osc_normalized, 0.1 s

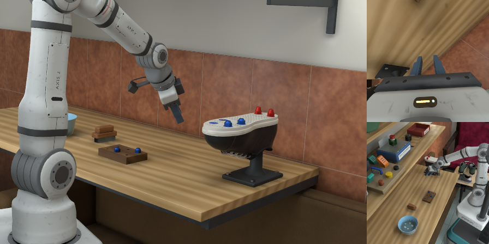R 523 188 148, 54 22 -81, 29 86 42, 29. Base. Camera -330 -1206 478, 52 83 -21, 85 -52 4

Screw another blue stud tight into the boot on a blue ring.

[-0.061, 0.057, -0.040, -0.050, 0.058, 0.090, 0.48, 0.000, 0.000, 0.000]
